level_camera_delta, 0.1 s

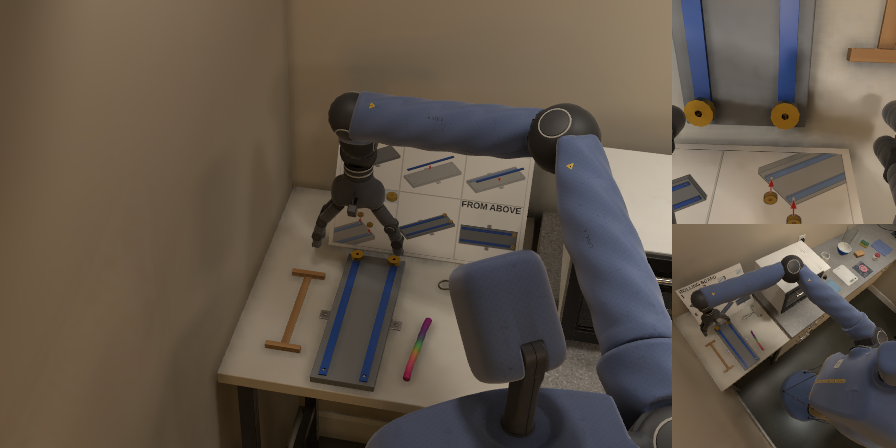R 46 1453 1725, 0 100 1, -97 0 24, 150, tips 0 -88 177, 15 85 179, -15 85 179. Base. Camera 1527, 0 63 78, 100 0 0

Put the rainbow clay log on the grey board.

R506499487503503500482t500511499i500490499m500491499 B500500500
